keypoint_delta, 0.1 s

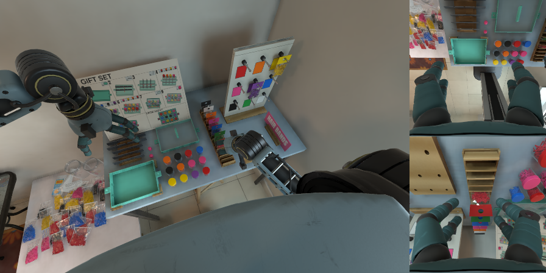R 98 617 321, -16 87 47, -95 0 -32, 62, tips 19 -40 131, 19 39 131, -19 39 131, -19 -39 130. L -264 410 225, 0 100 0, 95 0 32, 112, tips 19 66 131, 19 -66 131, -19 -66 131, -19 66 131. Base. Camera 723, 0 87 50, 100 0 0

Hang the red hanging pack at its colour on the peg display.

R494509496503501501495501498t500500500i500500500m500500500r500500500 L500500500501500500501500500 B500500500
